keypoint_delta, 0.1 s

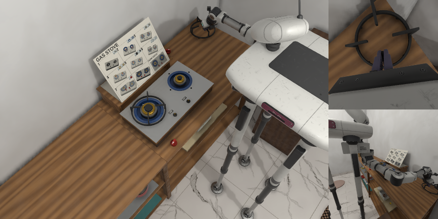R 216 1403 1541, -17 90 40, 92 0 40, 6. Base. Camera 2263, -5 85 53, 100 6 0

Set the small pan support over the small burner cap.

R499473488505498505495498500 B500500500
